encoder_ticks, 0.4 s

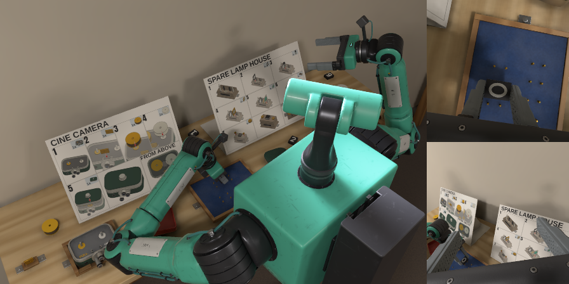R joints 9 51 56 141 -83 88 5, 383 -393 458, 84 47 -29, 50 -87 4, 110. L joints 49 17 -68 104 -117 82 -23, 469 -84 51, -6 -41 -91, -99 15 0, 36. Torso joints 665. Base. Camera -303 579 1298, 53 -44 -73, -65 -76 -2
2148,2627,2681,3651,1099,3049,2109,110,2608,2237,1274,3234,715,2986,1786,36,665,0,0,2048

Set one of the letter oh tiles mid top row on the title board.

2148,2627,2681,3651,1099,3049,2109,110,2602,2232,1267,3224,706,2976,1783,30,665,0,0,2048
